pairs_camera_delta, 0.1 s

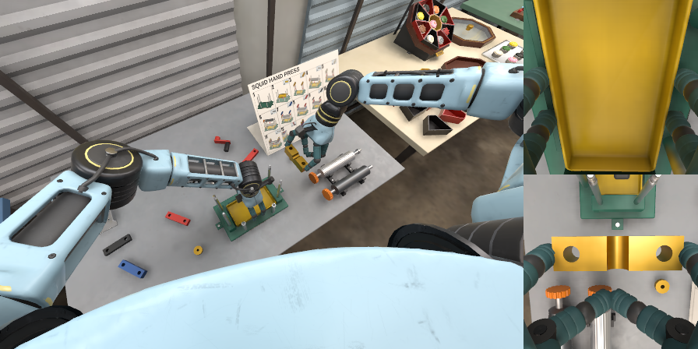R 126 -60 608, -27 60 76, -53 -75 40, 83, tips 19 -45 131, 19 55 131, -19 5 125, -19 -5 125. L -39 109 740, -1 47 88, 53 75 -39, 87, tips 19 52 132, 19 -51 132, -19 -51 132, -19 52 132. Base. Camera 742, 0 -47 -88

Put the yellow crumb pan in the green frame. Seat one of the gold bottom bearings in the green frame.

R: position x=+0 y=+0 z=-1 rotation rx=+0.0 ry=-0.1 rz=+0.0 grip=-15 thumb thumb_x=+0 thumb_y=+31 thumb_z=-6 index index_x=+0 index_y=-51 index_z=-8 middle middle_x=+0 middle_y=-16 middle_z=-11 ring ring_x=+0 ring_y=+16 ring_z=-11 | L: position x=+0 y=+0 z=+0 grip=+9 thumb thumb_x=+0 thumb_y=+5 thumb_z=+0 index index_x=+0 index_y=-5 index_z=+0 middle middle_x=+0 middle_y=-5 middle_z=+0 ring ring_x=+0 ring_y=+4 ring_z=+0 | base forward=+0 left=+0 turn_left=+0.0
